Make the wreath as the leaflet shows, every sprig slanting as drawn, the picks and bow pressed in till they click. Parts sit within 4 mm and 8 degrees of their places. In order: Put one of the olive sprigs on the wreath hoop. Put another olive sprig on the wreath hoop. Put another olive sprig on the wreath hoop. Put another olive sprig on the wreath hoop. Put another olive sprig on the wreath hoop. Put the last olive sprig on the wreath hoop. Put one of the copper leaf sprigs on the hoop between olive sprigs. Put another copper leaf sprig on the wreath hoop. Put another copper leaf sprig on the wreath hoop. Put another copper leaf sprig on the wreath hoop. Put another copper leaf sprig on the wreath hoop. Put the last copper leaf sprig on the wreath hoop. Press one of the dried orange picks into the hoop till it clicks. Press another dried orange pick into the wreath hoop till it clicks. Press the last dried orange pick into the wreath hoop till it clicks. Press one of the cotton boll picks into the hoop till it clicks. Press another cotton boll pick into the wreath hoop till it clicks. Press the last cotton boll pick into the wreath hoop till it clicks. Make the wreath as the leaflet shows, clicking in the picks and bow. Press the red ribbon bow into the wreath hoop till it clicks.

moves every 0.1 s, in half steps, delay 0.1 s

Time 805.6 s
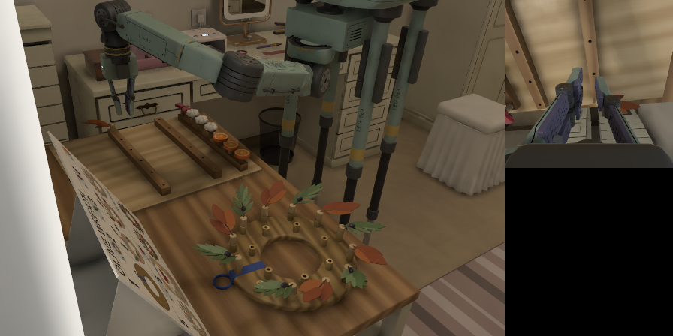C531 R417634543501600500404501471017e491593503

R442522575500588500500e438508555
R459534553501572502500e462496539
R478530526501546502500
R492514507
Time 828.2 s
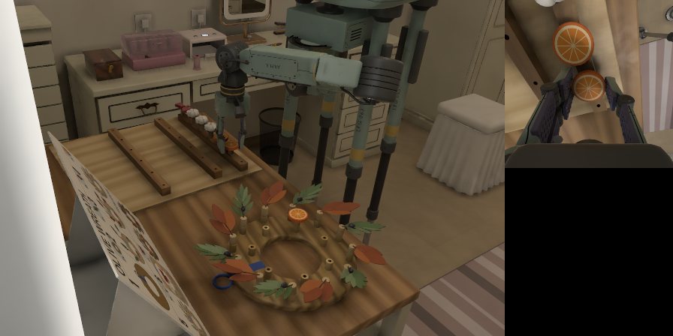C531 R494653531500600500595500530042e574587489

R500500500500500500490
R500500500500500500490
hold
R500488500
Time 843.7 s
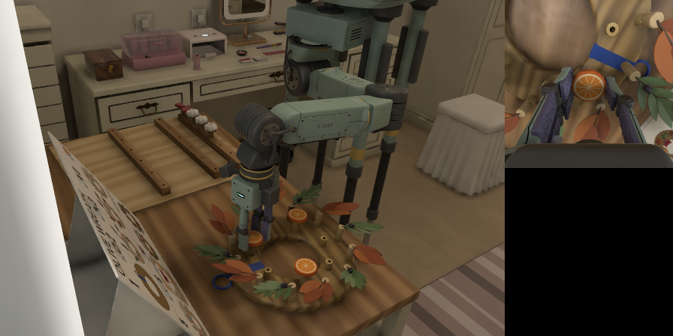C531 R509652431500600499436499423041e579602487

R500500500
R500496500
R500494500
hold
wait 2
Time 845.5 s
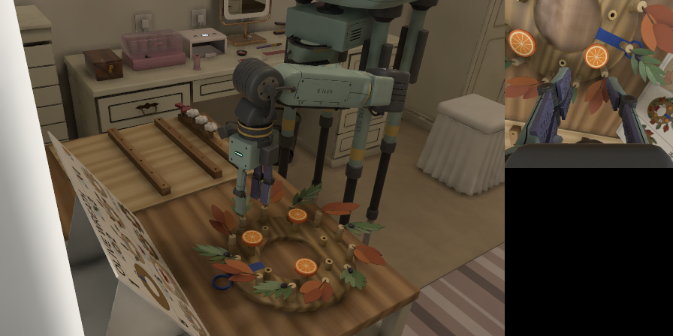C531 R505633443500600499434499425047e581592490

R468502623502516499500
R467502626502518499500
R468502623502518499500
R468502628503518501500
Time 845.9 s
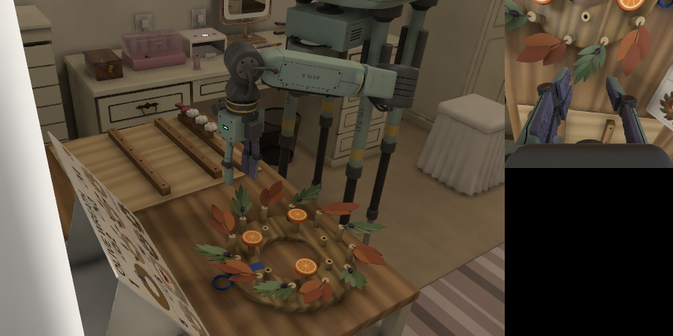C531 R499633469500600499425499434047e584590492

R468502628503518501500
R468502623503518501500
R469502625502518499500
R469502625504518498500
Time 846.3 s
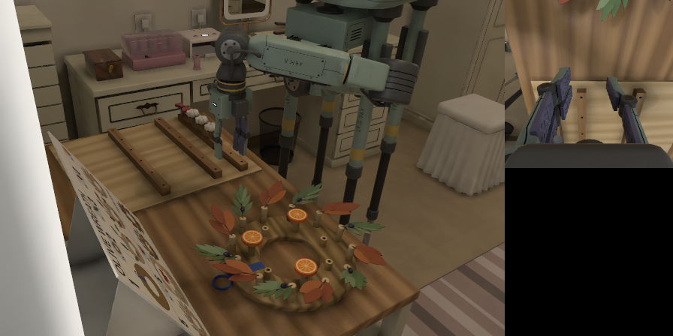C531 R492633495500600499417499444047e581588491

R468502628504518500500
R467502626503518501500
R467502626503518501500
R466502624502518499500e415484483
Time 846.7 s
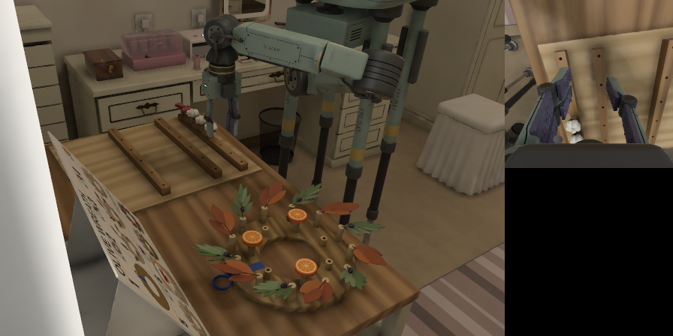C531 R486634521500600499410500455047e569583489

R467504626503518501500e395500480
R469508625503518501500e387496488
R473516608503516501500e388510490
R481528579502512499500e408520492
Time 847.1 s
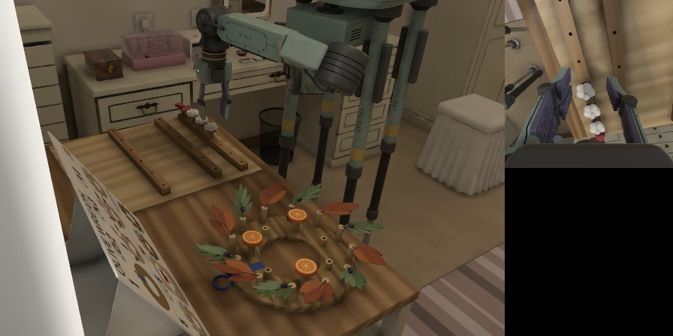C531 R480635546500600499406500467047e547581486

R485528549503508501500e440518496
R494514522503504501500
hold
hold
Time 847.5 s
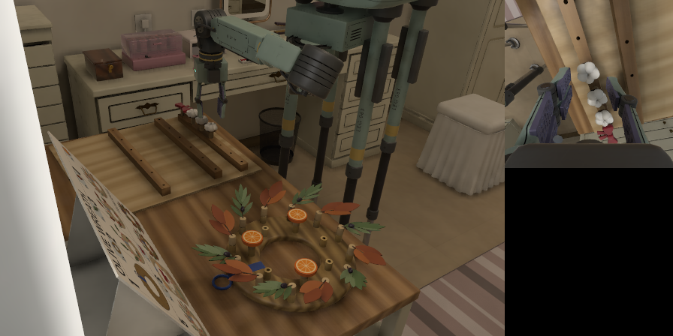C531 R478639553500600500404500470047e539583486

hold
R500526500
R503550501
R503554501
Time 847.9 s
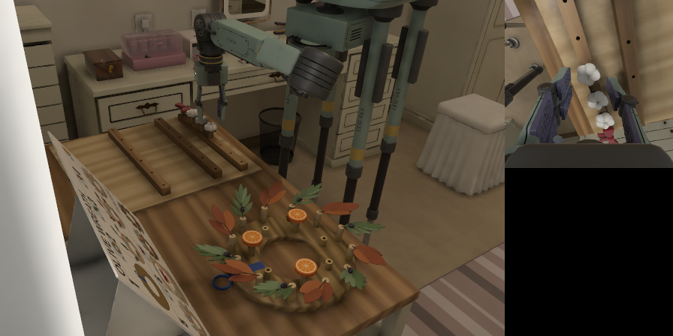C531 R478644553500600500404500470047e538586485

R502544499
R500532500
R500520500
hold
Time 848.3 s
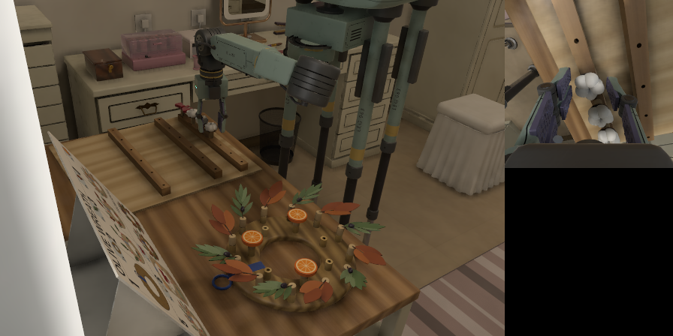C531 R478651553500600500404500470048e538588485

R500502500
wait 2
R500500500500500500460
R500500500500500500460
R500500500500500500460
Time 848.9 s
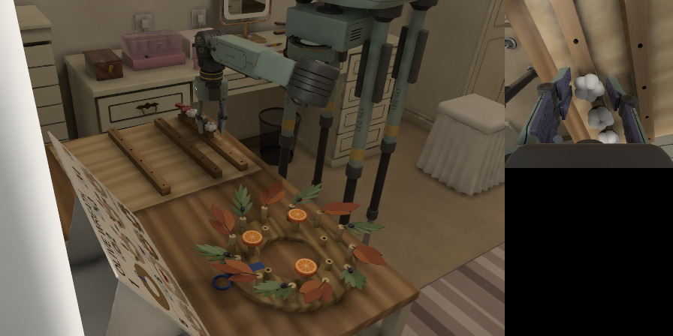C531 R478652553500600500404500470046e538588484

R500500500500500500460
R500500500500500500462
hold
R500496500
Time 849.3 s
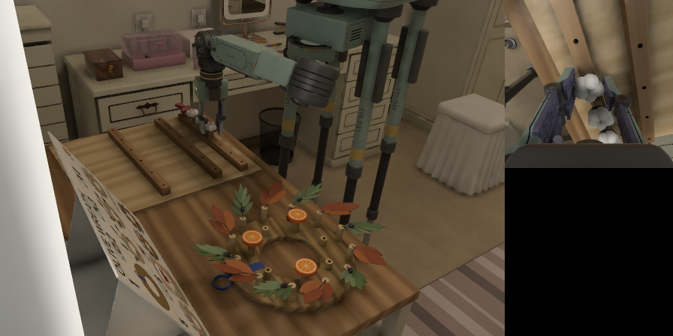C531 R478652552500600500404500470036e538588484

R500478500
R500456500
R500432500
R502416495
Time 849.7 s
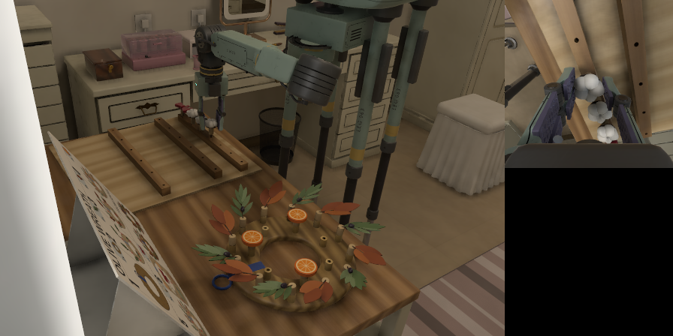C531 R478645552500600500404500471036e539585485

R509420468
R517432437499502498500
R526458405
R532482383499504498500e600530496
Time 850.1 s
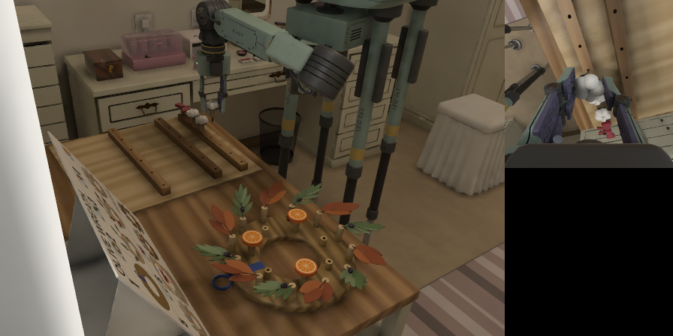C531 R481629544499600500404500472036e550586485

R536496371e611522507
R537500368499504498500e612500521
R538502370498504501500e597502525
R537502368498504501500e583494529
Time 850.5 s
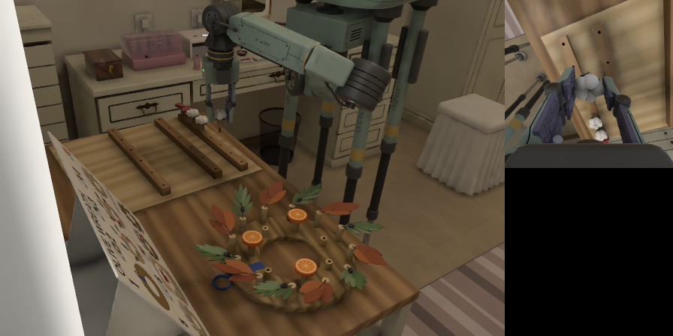C531 R488628517500600501403500474036e573589488

R537502368497504499500e564500524
R538500370497504499500e548492523
R538500370497504499500e539490521
R539500368497504499500e525496514
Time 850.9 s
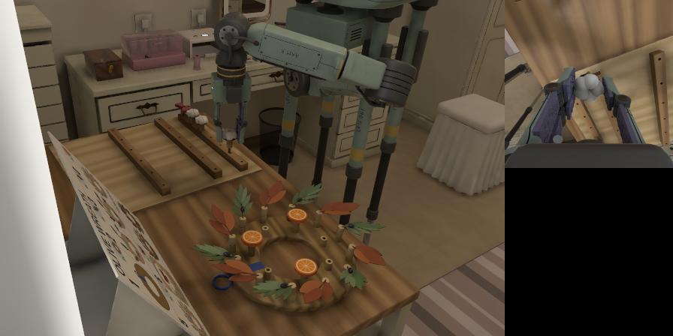C531 R495628490500600501403500477036e584588492

R537502368498504501500
R537504368498504501500e503514497
R539502368497504499500e494486502
R538502370497504499500e485480500
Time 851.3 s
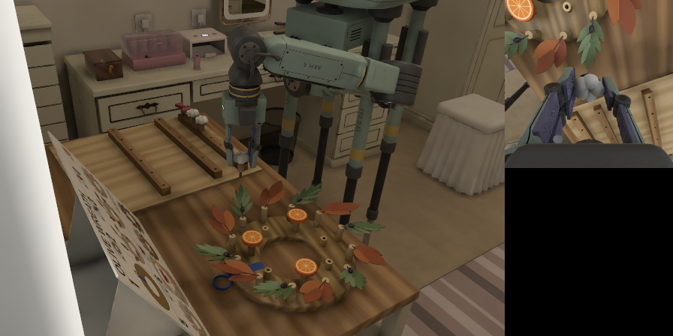C531 R503628463499600502402500480036e585589493

R536500371497504499500e474498489
R535502369496504500500
R536504371496504500500
R537506375497504499500
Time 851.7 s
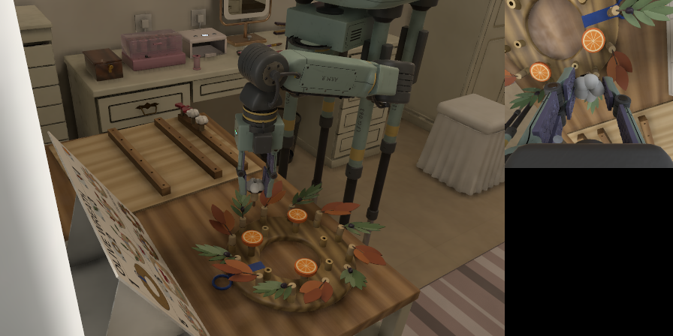C531 R510628435499600501401500483036e577589489

R530514395497504499500
R522520422
R512516461
R505506485
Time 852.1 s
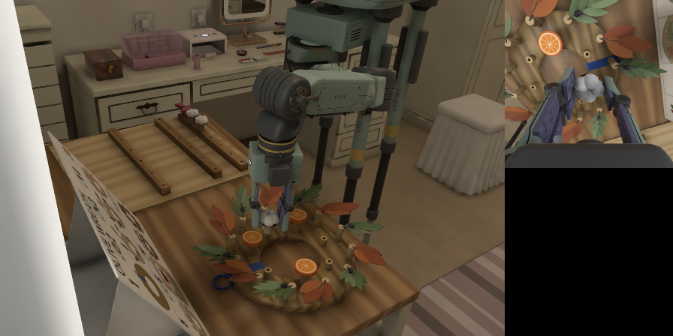C531 R516630416499600501401499485036e569592486

hold
hold
R501540497
R501574497
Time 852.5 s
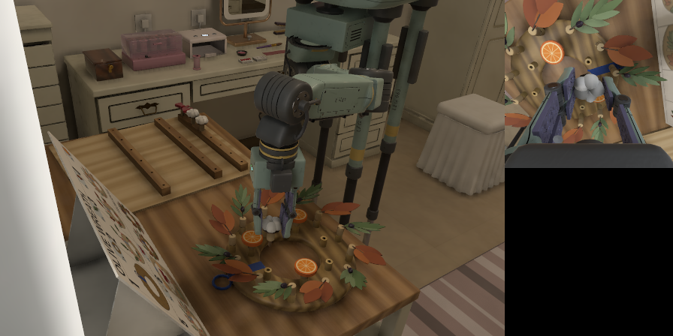C531 R516631415500600500401500485036e569593486

R501574497
R499548498
R500528500
R500518500
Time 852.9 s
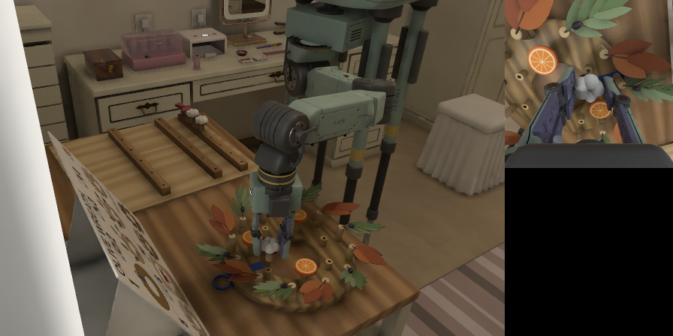C531 R516644415500600500401500485036e572599485

R500512500
R501510502
hold
hold
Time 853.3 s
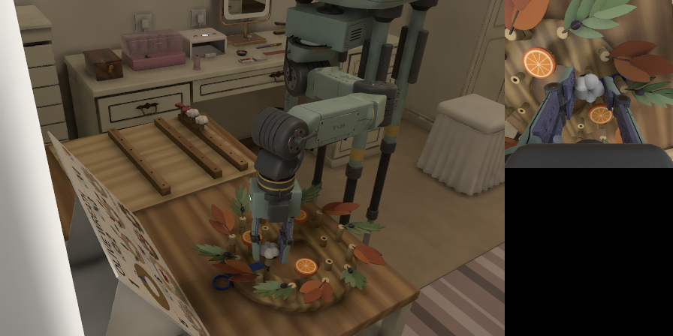C531 R516646415500600499401500485036e572599485

hold
R500484500
R500458500
R500428500
